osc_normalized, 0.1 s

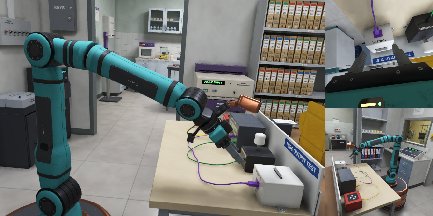R 725 -122 144, 71 -1 -71, 2 100 0, 70. Camera 512 -887 484, -5 97 -26, 100 6 5

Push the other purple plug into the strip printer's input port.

[-0.024, -0.005, 0.029, 0.000, 0.000, 0.000, -0.27]
